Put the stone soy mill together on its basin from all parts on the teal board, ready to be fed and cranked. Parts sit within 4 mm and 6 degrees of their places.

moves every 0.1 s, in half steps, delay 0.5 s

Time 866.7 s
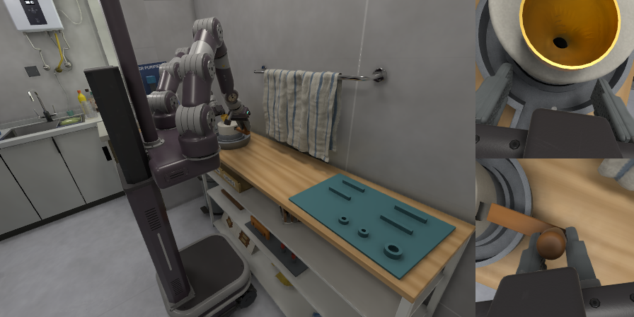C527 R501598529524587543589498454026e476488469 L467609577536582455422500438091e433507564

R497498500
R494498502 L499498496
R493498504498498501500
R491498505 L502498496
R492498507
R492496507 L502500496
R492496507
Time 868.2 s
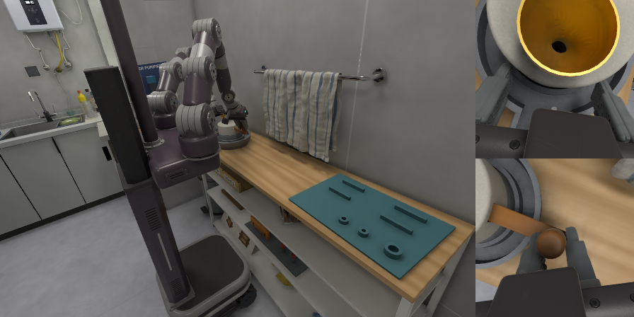C527 R498598532524587542589498454026e475489471 L467609577536582455422500437091e433507564

R487500519 L502500490
R487502522
R484502524
R487502519
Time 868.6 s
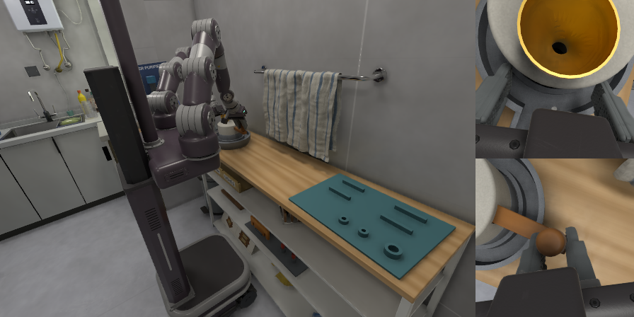C527 R497597533524587543589498454026e474489472 L467609577536582456422500437092e433507563

R487504519 L502500487
R486504520
R484504519 L502500487496502498500
R484504519502498506500 L504500486
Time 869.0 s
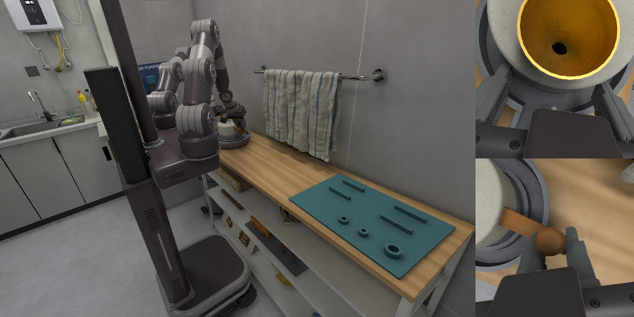C527 R495597535524587544589499454026e473489472 L467609577536582456423500437092e433507563

R483504520 L504502483
R483502520504496507500 L506502482496502498500
R483502517505496506500 L506502479493502498500
R485500516505496506500 L507502478
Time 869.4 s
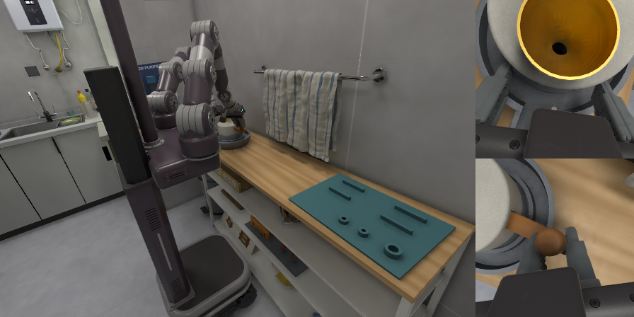C527 R494596537525587544589498455026e473489473 L467609577536582456423500437092e433507563

L507502478494502500500
R489498509504496505500 L507502478
R491498508504496505500
hold
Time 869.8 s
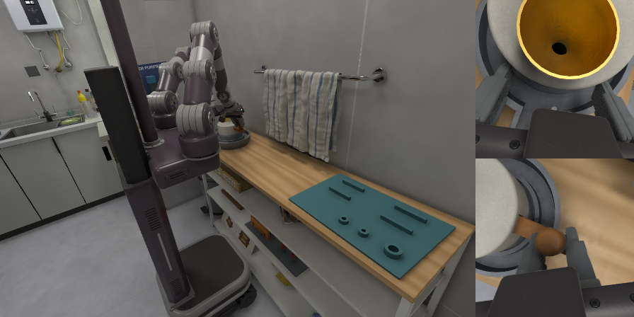C527 R493596540524586545589499455026e472490474 L467609577536582456422500437093e433507563

hold
R494498505503498503500 L504502486497502500500
R497498503501498502500 L501500492
R499498498500500500500 L497500497500500500500
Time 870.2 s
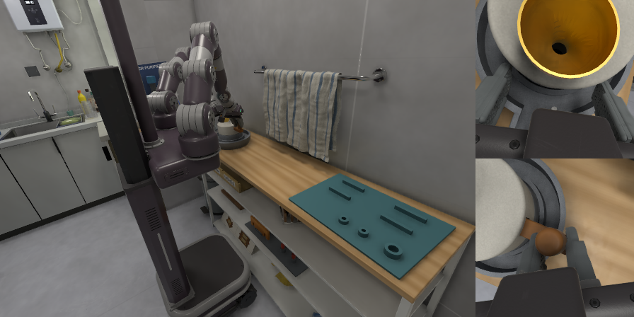C527 R492597541523586546589500455026e472490474 L467609576536582455422500437093e433507563

R502500496 L494498502
R503500492 L492498507
R503500492499502498500 L494498508500500500503
R503500492
hold
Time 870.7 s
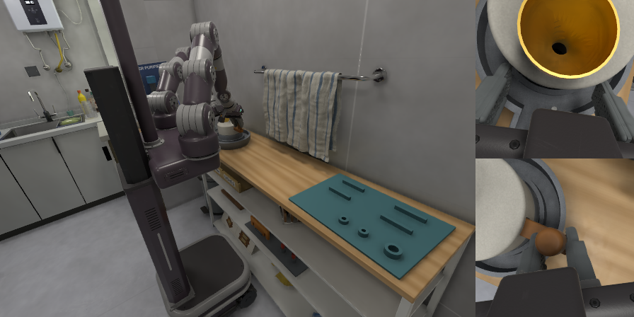C527 R492597541522586546590501456026e472490474 L467609576536582455422500437092e433507563

hold
hold
hold
hold
